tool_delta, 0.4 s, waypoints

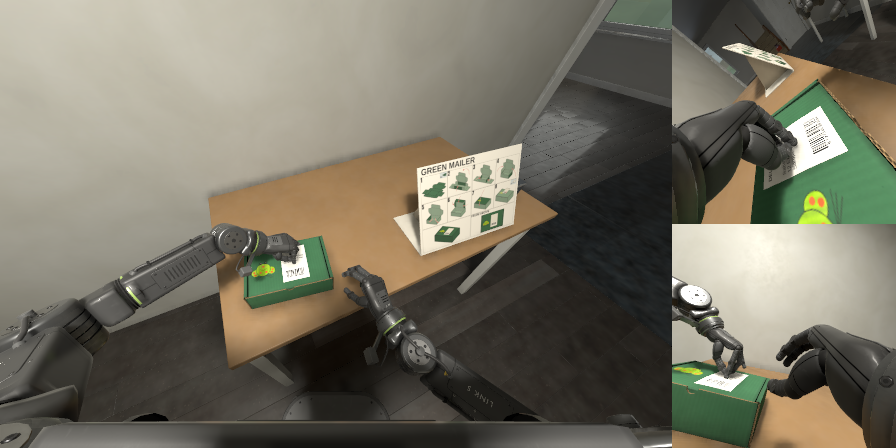R 28 507 253, -65 52 55, 0 -73 68, 27, tips 13 19 105, 20 59 105, 5 59 105, -9 33 55, -18 32 49. L -132 574 361, 17 98 7, -91 18 -38, 0, tips 12 -38 100, 21 -42 105, 3 -39 104, -11 -42 102, -24 -75 92. Base. Head 0 49. Camera 662, 0 75 66, 100 0 0

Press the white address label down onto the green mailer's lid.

R500500500500500500501t500500500i500500500m499500500r500500500l500500500 L546503502490497478501t498501501i500500500m499496503r500499500l500500500 B500500500 E500500
